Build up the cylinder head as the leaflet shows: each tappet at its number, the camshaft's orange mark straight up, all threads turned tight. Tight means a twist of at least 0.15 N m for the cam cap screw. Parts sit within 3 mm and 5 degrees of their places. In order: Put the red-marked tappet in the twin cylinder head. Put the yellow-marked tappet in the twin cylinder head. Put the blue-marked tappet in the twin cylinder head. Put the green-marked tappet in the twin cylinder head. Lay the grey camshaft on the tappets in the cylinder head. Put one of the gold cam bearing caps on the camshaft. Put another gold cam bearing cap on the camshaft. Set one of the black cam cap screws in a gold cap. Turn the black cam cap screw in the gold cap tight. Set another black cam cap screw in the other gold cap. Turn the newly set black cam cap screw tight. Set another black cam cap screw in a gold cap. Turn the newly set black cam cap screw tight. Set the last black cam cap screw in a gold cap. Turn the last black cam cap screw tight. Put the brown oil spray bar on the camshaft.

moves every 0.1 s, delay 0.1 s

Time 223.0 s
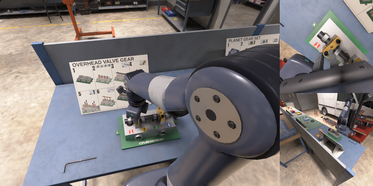C546 R498631339501600500512500599019e527524277 E489546

R501500500501440500500
R501500500500440499500
R500500500500439499500
R500500500500440500500
R501500499500441500500
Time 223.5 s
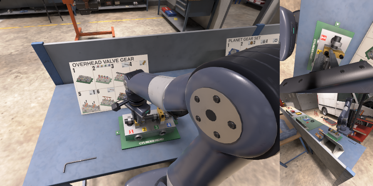C546 R498631339501600500415501553019e527524277 E489546

R501499500500441500500
R501499500500444500500
R501500500500465500500
R500500500500486500500
R500500500
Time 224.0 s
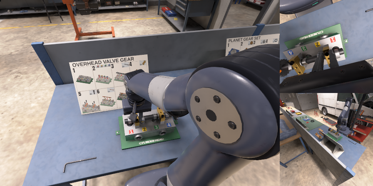C546 R498631339501600500402501480019e527524277 E489546

hold
R501500499500505500481
R501499500500525500500
R501499500500547500500
R501500500500559500500
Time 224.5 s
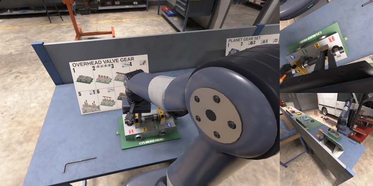C546 R498631339501600500401501515011e528524277 E489546

R501500500500561500500
R501500500500561500500
R502500500500561500500
R502500500500561500500
R502500500500560500500
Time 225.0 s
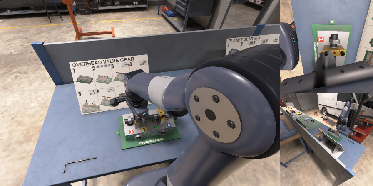C546 R498631339501600500471500596011e528524277 E489546

R502500500500561500500
R502500500500560500500
R502500500500560500500
R502500500500561500500
R502500499500559500500
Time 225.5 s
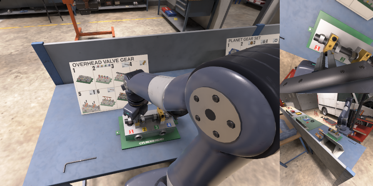C546 R498631339501600500574499567011e528524277 E489546

R502500499500560500500
R502500499500560500500
R502500499500561500500
R502500499500561500500
R501500499500561500500
